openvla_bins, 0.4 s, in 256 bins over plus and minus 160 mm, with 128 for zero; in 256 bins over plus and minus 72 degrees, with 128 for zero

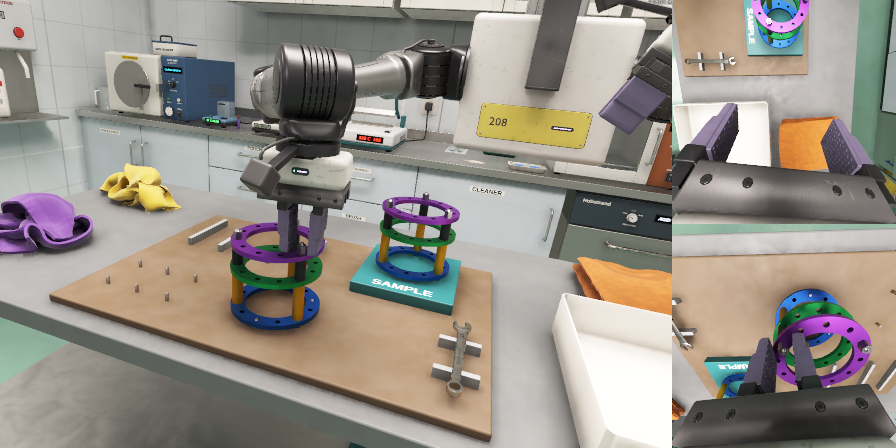R -40 17 491, -9 94 34, -98 -14 14, 22. L 350 -134 518, -47 73 50, 51 -24 83, 94. Camera 317, 8 -94 -34

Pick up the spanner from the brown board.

150 109 115 134 67 105 81 128 128 128 128 128 128 255
